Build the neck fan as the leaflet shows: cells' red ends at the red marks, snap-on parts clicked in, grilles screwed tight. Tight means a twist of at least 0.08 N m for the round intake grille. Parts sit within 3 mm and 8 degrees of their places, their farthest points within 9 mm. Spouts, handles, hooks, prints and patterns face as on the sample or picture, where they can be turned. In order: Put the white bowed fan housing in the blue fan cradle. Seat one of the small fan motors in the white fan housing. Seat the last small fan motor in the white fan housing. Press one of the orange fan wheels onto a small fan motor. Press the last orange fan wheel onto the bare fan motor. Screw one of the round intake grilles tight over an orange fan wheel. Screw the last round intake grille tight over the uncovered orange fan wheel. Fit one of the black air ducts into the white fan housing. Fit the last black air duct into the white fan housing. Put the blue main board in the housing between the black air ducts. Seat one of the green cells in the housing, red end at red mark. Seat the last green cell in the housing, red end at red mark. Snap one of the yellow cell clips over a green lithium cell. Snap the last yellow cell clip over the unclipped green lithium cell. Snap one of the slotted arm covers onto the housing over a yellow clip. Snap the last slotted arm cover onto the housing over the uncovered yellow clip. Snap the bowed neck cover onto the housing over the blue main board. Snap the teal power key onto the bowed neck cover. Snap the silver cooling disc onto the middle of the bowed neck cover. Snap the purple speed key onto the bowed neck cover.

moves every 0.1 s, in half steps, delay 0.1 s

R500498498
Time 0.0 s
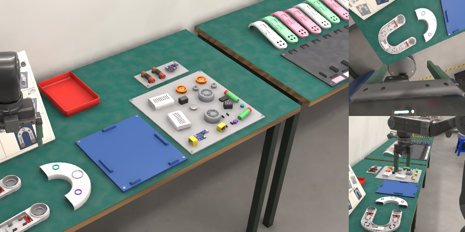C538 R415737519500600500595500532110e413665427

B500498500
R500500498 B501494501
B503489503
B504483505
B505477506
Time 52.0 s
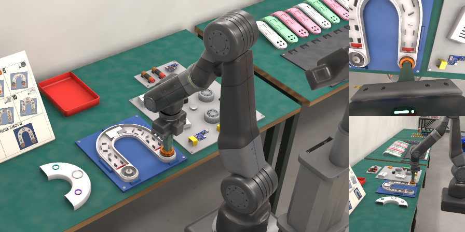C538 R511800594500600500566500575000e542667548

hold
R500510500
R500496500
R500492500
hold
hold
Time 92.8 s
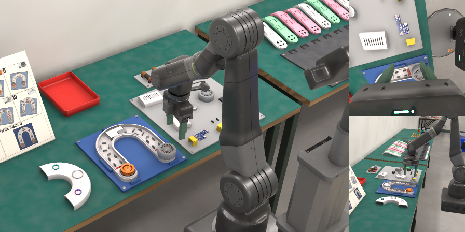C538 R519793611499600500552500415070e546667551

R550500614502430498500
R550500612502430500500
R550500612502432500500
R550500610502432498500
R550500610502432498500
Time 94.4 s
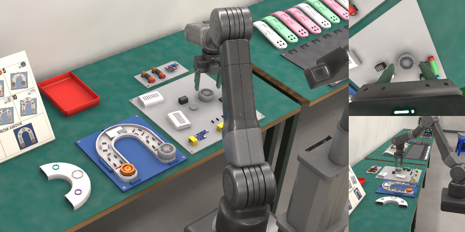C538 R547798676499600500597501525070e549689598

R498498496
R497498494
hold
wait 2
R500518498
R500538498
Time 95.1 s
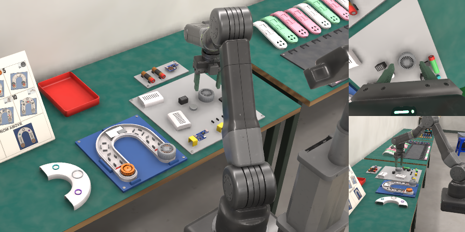C538 R547798675499600500597500525070e549689597

R500540498
R500528498
R500514498
hold
hold
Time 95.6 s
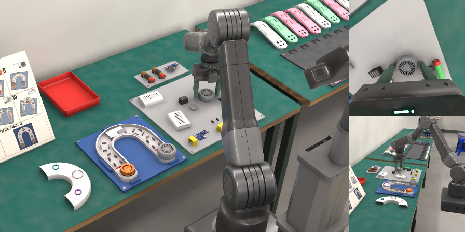C538 R547806675499600500597501525070e548692601

hold
R500498498500500498481
hold
hold
hold
hold
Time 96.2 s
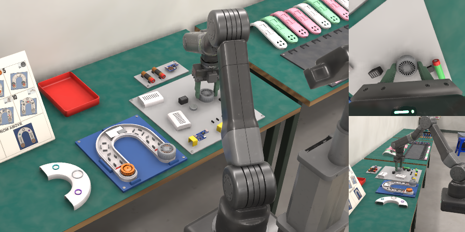C538 R547806675500600500597500525057e548692601

hold
R500498496500500500493
R500498496500500500504
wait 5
R500480498
R496460494500496500500
R484440473502476502500
R467432449502454500500
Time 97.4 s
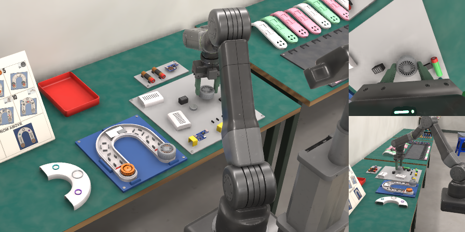C538 R546801674500600500596500528057e548690599

R455448426500428500500
R448474414498408500500
R444490410498400500500
R444494410500400500500
R444498410500398500500
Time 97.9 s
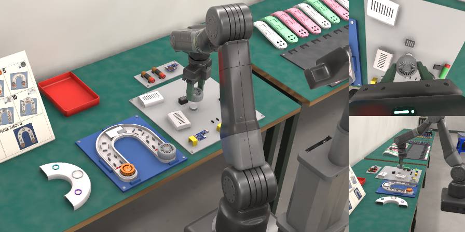C538 R533792654500600500549500587057e545679582

R444500408500398500500
R446500408500398500500
R446498410500398500500
R444498410500398500500
R444498410498400500500
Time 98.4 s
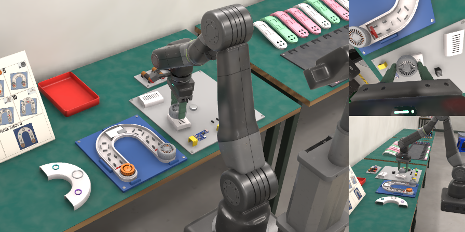C538 R518792629500600501457500590057e542672566

R446498410498400500500
R446498410498398500500
R446498410500398502500
R446500410500398502500
R444500410498398500500
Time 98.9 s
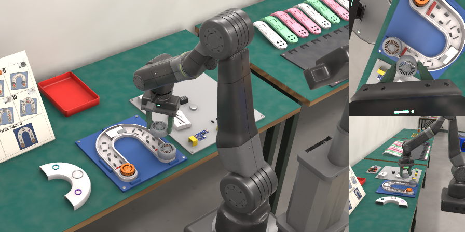C538 R503792605500600501401500517057e540668552

R444500412498398500500
R444500412498400502500
R446500412498402502500
R446504414500418500500
R451508424500440500500
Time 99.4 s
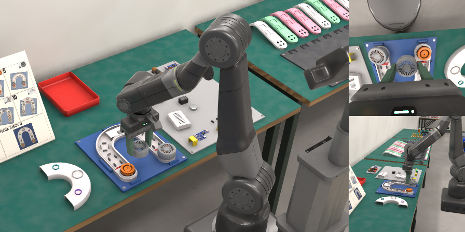C538 R488792581500600500428501431057e539667542

R465514445498466500500
R479516468
R491510487498498502500
hold
hold
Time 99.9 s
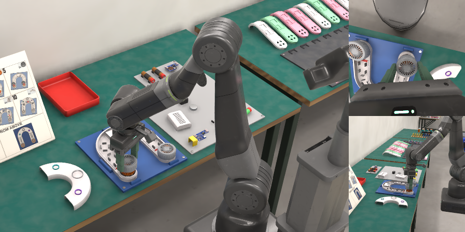C538 R481795570500600500445500416057e534668538

hold
hold
R502500502
hold
R502500502
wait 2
R502514500
R504530500
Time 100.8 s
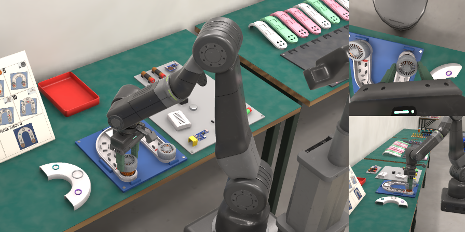C538 R482795571500600500445500417057e534668538

R504530500
R502520500
R502512500
hold
hold
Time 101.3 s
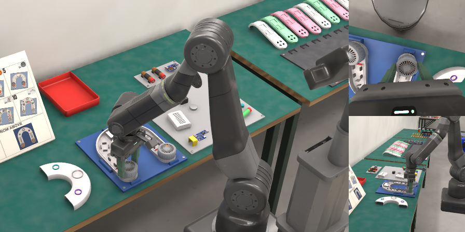C538 R482801571500600500445500417057e529669540

R500502502500520500500
R500502502500544500500
R502502502500574500500
R502502502500598500500
R502502502500608500500
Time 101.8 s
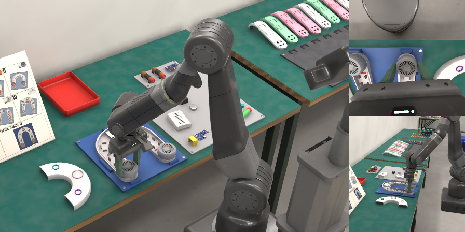C538 R482801571500600500422500437057e529669540

R502502502500612500500
R502502502500612500500
R502502502500612500500
R502502502500612500500
R502502502500612500500
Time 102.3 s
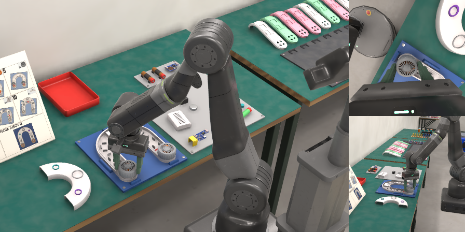C538 R482801571500600500406500534057e529669540

R502500502500612500500
R502500502500612500500
R502500502500612500500
R502500502500612500500
R502500502500612500500
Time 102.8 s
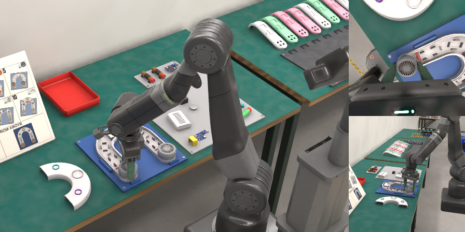C538 R482801571500600500481500598057e529669540

R502500500500614500500
R502500500500614500500
R502500500500612502500
R502500500500610502500
R502500502500610500500
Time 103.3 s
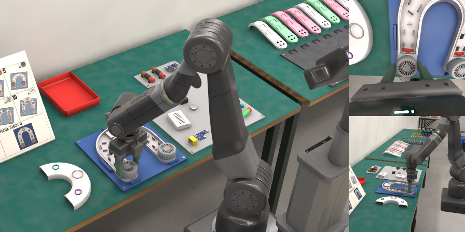C538 R482801571500600500576500565057e529669540

R500500502500610500500
R500500500500612502500
R500500500500612502500
R502500500500610500500
R500500500500610500500
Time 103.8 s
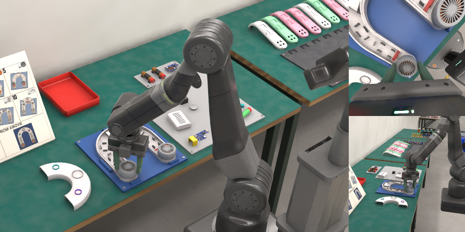C538 R482802571500600500595500468057e529670540

R500500500500610502500
R502500500500610502500
R502500500500606500500
R502500502500586500500
R500500502500558500500
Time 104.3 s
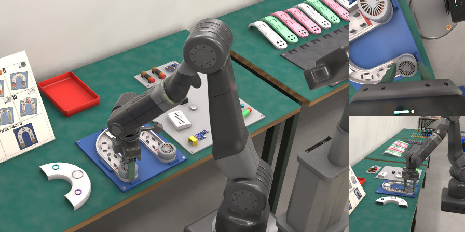C538 R482802571500600500522500402057e529670540

R502500500500530500500
hold
hold
R502500502500500500510
R502500502500500500509
hold
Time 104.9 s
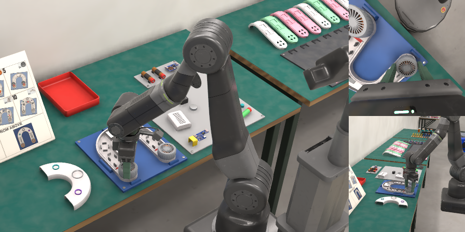C538 R482802571500600500494500400057e529670540

hold
hold
hold
R500500500500496500500
R500500500500480500500
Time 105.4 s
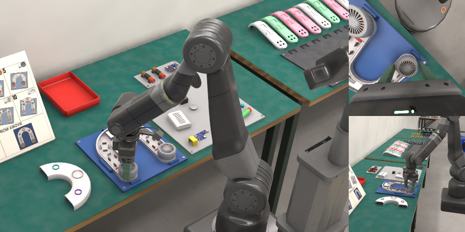C538 R482802571500600500495500400066e529670540

R502498500500458500500
R502498500500428500500
R502498498500402502500
R500500498500392502500
R502500500500390500500
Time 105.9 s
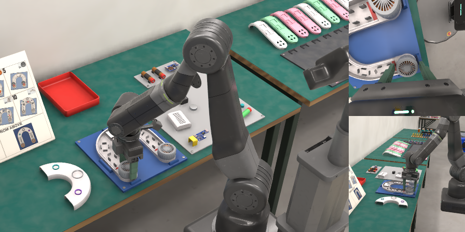C538 R482802571500600500554500416066e529670540

R500498502500388500500
R500498500500388500500
R502498500500390500500
R502500500500390500500
R502500500500388500500
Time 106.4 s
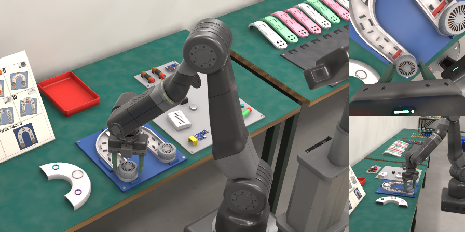C538 R482802571500600500600500503066e529670540

R502500500500388500500
R502498500500388500500
R502498500500390500500
R500498500500390500500
R500500500500388500500
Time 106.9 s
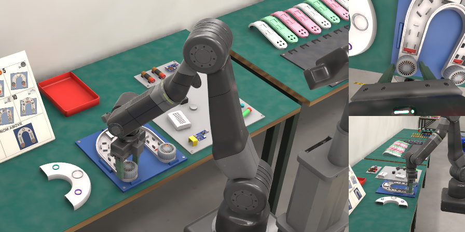C538 R482802571500600500548500588066e529670540

R502500500500388500500
R502498500500390500500
R502498500500390502500
R502500500500388502500
R502500500500388500500
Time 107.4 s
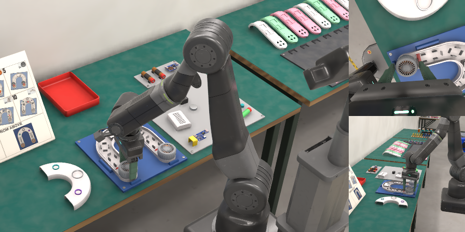C538 R482802571500600500448500586066e529669540

R500498500502388500500
R500498500502390500500
R502498500500390500500
R502500500500388500500
R502500500500388500500
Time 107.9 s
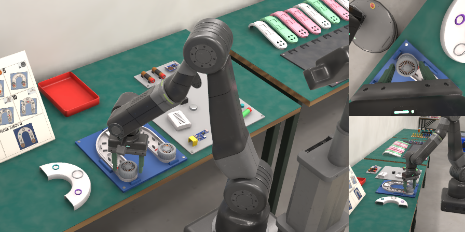C538 R482801571500600500400500498066e529669540

R502498500500388500500
R500498500500394500500
R500498500500416500500
R502500500500444500500
R502500500500470500500
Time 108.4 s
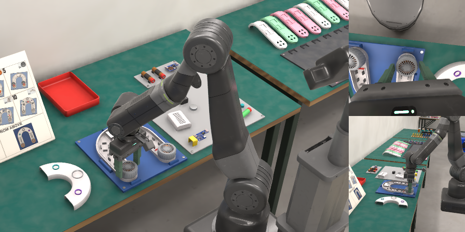C538 R482801571500600500440500420066e529669540

hold
hold
hold
R502498500500502500486
hold
hold
